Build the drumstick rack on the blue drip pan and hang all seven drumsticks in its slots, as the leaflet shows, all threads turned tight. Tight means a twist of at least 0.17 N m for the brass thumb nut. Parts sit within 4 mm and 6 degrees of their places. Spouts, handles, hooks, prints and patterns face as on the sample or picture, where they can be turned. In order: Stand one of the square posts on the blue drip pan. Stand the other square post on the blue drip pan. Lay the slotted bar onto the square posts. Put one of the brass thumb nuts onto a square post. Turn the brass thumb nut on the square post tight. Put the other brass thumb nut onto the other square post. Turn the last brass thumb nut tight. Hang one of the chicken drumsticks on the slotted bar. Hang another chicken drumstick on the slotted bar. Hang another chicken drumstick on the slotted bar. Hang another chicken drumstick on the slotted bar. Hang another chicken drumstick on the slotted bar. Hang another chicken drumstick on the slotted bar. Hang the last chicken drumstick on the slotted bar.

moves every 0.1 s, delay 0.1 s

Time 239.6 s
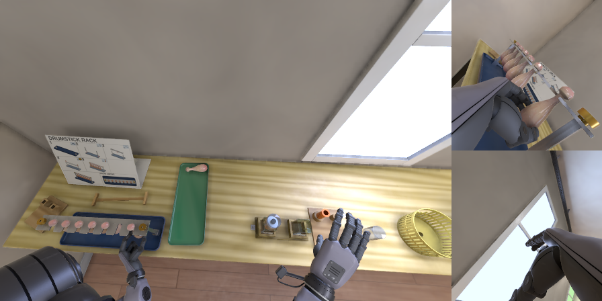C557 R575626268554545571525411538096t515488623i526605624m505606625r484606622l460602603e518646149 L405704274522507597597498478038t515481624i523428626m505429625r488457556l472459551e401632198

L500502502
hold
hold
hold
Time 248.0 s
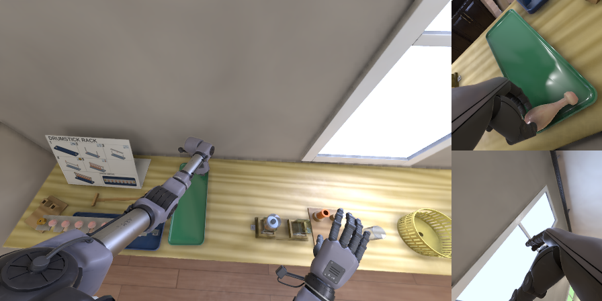C557 R575626269554545571525411538096t515488623i526605624m505606625r484606622l460602603e518646149 L466715363506585552493448585023t516472623i522434624m505434624r488459557l473462553e449635288

L488494482518505520500t500495499m500504500l500499499
L488502484518505518500t499503501i500498501m500499501r500501509l500501508
L493503491510503510500t499502502i500500501m500501502
Lt499501502m500502501
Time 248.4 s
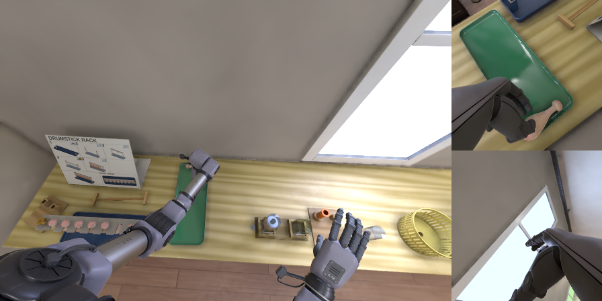C557 R575627268554546571525411538096t515488623i526605624m505606625r484606622l460602603e518646149 L461712357490570570513431571017t515469623i522437624m505437624r489460561l473462556e447645270

Lt500498501i500503501m500504501l500500502
Lt500496500i500503500m500505500
L500500499t500495500i500504500m500505500
Lt500495500i499505500m500505500
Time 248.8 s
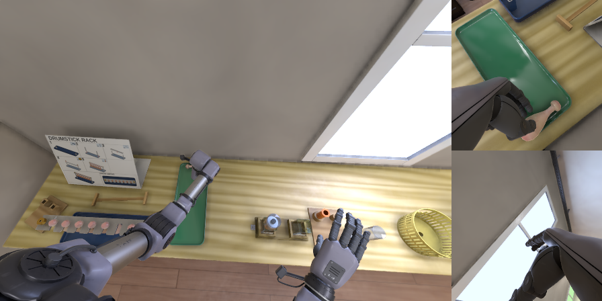C557 R575626268554545571525411538096t515488623i526605624m505606625r484606622l460602603e518646149 L461712358490570571514430570012t515468624i522440625m505441625r489460566l473462560e447645269

Lt500496500m500505500
Lt500496500i500505500m500505500
Lt500496500i499506500m500504500
L500500501499500499500t500502500i500498500m500495500
